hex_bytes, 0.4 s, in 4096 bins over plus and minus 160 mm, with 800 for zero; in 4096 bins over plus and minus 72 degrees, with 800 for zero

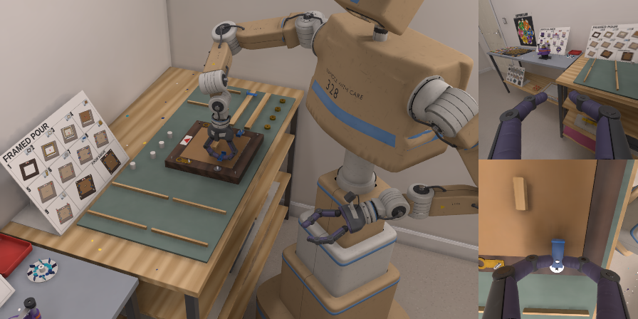R -58 1075 1403, 0 100 0, 94 0 -34, 12, tips 0 -15 131, 0 13 131. L 194 968 946, -95 27 -17, -17 0 98, 34, tips 0 25 146, 0 -25 146. Base. Camera 1937, 0 61 79, 100 -1 0

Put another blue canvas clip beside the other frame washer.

7DD7F880F7FE802808FFF800800800800800800800800800800800800BA7800800800800800800800800800
